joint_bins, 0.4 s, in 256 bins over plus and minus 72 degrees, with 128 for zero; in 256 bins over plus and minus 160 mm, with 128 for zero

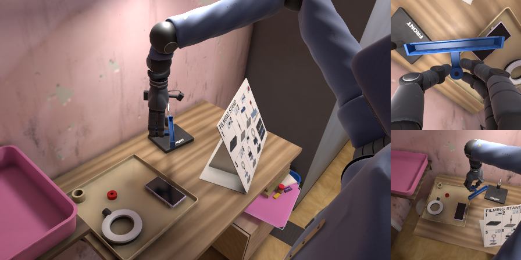R joints 124 32 -125 106 -67 23 32, 760 -185 194, 1 1 -100, -62 78 0, 16, tips 0 -20 176, 15 16 178, -15 21 178. Torso joints 618. Base. Camera 120 462 851, 48 -66 -58, -77 -63 8

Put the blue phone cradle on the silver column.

130 134 124 112 120 133 145 2 128 128 128 128 128 128 128 128 128 128 128 128 128
